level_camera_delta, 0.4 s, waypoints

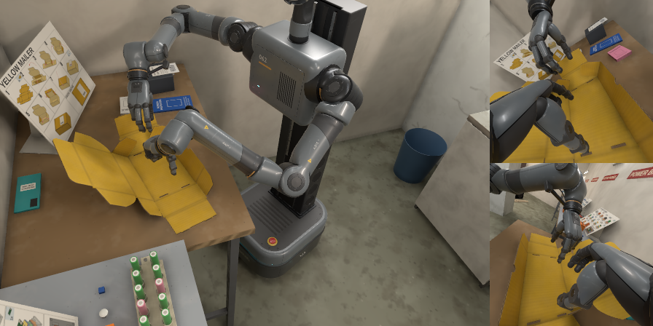R -278 789 925, 11 98 -17, 1 -17 -99, 57, tips 17 10 124, 27 82 125, 6 83 125, -13 40 66. L -216 838 796, -2 100 5, 71 5 -71, 58, tips 16 5 124, 28 -97 125, 6 -44 75, -13 -40 67. Base. Camera 1743, 4 72 69, 100 -5 0

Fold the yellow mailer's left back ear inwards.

R528556453515486511494t500504500i500498500m500498500r500501500 L538478460503497500499t500500500i500500500m500500499r500500500 B500500500
